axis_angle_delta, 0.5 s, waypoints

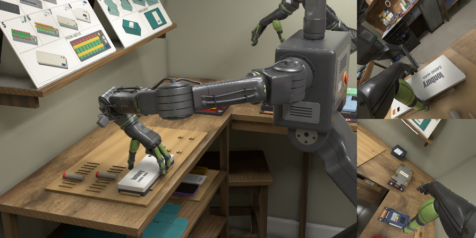R 267 -380 267, 0 0 -100, 100 0 0, 96, tips 15 -12 123, 21 106 124, 4 106 125, -13 107 122, -28 104 102. L 412 340 39, -1 -1 -100, 100 9 -1, 91, tips 15 7 124, 24 -100 125, 7 -99 126, -10 -40 60, -21 -39 54. Base. Camera -307 1585 721, 41 -84 -35, -90 -43 -3

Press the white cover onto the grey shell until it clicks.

right position: 0.0 0.0 0.0
left position: -2.7 -0.2 2.3; rotation: 0.70 -0.26 -0.66 0.7; gripper: 9.1; thumb: 0.0 -0.1 0.0; index: 0.0 0.0 0.0; middle: 0.0 0.0 0.0; ring: 0.0 0.0 0.5; little: 0.0 0.0 0.4
